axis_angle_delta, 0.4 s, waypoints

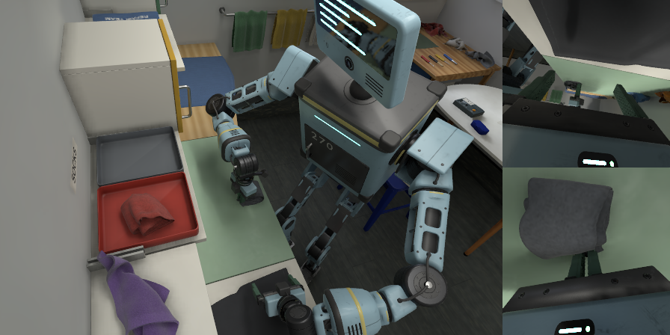R 326 -195 16, 1 0 -100, 17 99 0, 7. L 501 135 79, -36 -66 -67, 88 -48 0, 110. Base. Camera 854 272 1012, -51 -42 -75, -72 69 10

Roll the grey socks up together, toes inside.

right position: 0.5 -0.2 -0.2; rotation: -0.02 0.86 -0.52 0.1; gripper: 0.5
left position: 0.0 0.0 0.0
base: -0.3 0.2 -0.1
